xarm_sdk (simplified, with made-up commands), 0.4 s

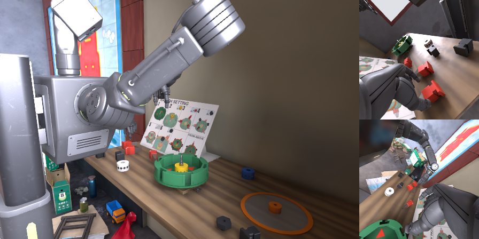R 329 -104 292, 0 0 -100, 18 98 0, 43, tips 12 1 105, 12 77 106, 6 37 62, -8 34 55, -17 33 50. L 413 261 66, 0 0 -100, 17 99 0, 30, tips 13 -10 105, 13 -69 105, 6 -36 62, -8 -34 56, -18 -33 50. Base. Camera -192 -699 407, 71 67 -21, 69 -72 2
right.set_servo_cartesian([329.4, -104.1, 292.4, -179.8, -0.1, 169.8])
right.set_gripper_position(458)
right.move_thumb(12.4, 0.9, 104.5)
right.move_index(12.3, 77.4, 105.5)
right.move_middle(5.7, 36.6, 62.0)
right.move_ring(-7.9, 33.9, 55.1)
right.move_little(-17.5, 32.6, 50.1)
left.set_servo_cartesian([412.8, 260.8, 66.0, 180.0, -0.2, 170.4])
left.set_gripper_position(312)
left.move_thumb(12.8, -10.3, 104.7)
left.move_index(12.9, -68.6, 105.2)
left.move_middle(5.6, -36.5, 62.3)
left.move_ring(-8.5, -33.9, 55.8)
left.move_little(-17.9, -32.7, 49.9)
base.move(0.0, 0.0, 0.0)

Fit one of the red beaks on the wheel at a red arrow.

right.set_servo_cartesian([329.6, -104.0, 292.2, -179.8, -0.1, 169.8])
right.set_gripper_position(455)
right.move_thumb(12.3, 1.0, 104.6)
right.move_index(12.3, 77.6, 105.5)
right.move_middle(5.7, 36.6, 62.1)
right.move_little(-17.3, 32.6, 50.3)
left.set_servo_cartesian([414.6, 259.9, 31.4, 179.9, -0.2, 170.3])
left.set_gripper_position(313)
left.move_thumb(12.9, -9.4, 104.7)
left.move_index(13.0, -68.9, 105.9)
left.move_middle(5.6, -36.5, 62.2)
left.move_ring(-8.6, -34.4, 55.5)
left.move_little(-17.6, -32.3, 49.7)
base.move(-0.1, 0.1, 0.0)
